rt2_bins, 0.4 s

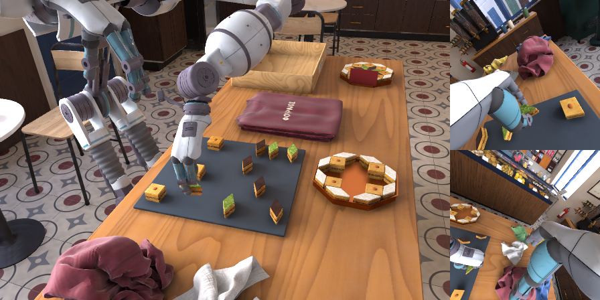R 573 -391 406, 0 0 -100, 100 0 0, 119, tips 21 -14 152, 30 130 154, 6 130 155. L 582 -245 82, 1 -1 -100, -52 85 -1, 10, tips 22 -37 153, 23 -82 155, 9 -54 85. Base. Camera 1122 -764 652, -53 65 -54, 79 61 -5

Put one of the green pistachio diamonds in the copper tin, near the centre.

0 128 128 128 128 128 128 0 128 128 128 128 128 128 128 128 128 175 181 131 129 127 150 255 128 128 128 128 128 128 128 127 126 128 128 128
